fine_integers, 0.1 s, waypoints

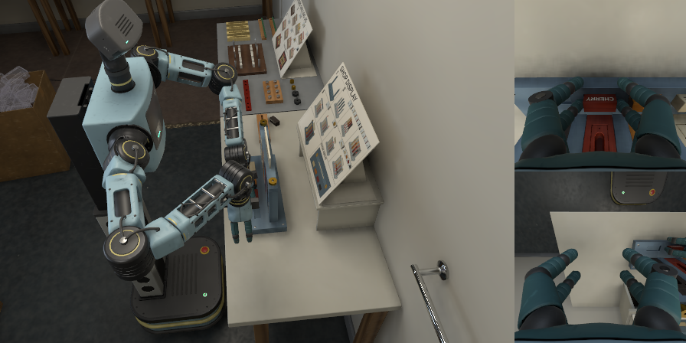R 352 -319 241, 0 0 -100, 0 100 0, 60, tips 19 -38 131, 19 38 131, -19 38 131, -19 -38 131. L 389 -37 43, 17 0 -99, 2 100 0, 45, tips 18 31 131, 19 -30 131, -19 -31 131, -19 31 131. Base. Camera 369 -977 1180, 4 68 -73, 99 -10 -4
35184,-31932,24059,-38,31402,28,6008,1852,-3813,13100,1857,3815,13104,-1857,3824,13108,-1857,-3848,13099,38876,-3655,4313,265,29754,26,4501,1831,3085,13127,1857,-3036,13113,-1857,-3113,13118,-1857,3058,13138,0,0,0

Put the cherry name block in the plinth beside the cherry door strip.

35186,-31934,24052,-197,31434,6,6016,1852,-3830,13102,1857,3847,13105,-1857,3818,13117,-1857,-3799,13100,38849,-3639,4286,268,29741,8,4550,1831,3104,13129,1857,-3068,13117,-1857,-2206,13016,-1857,2310,13012,13,16,0
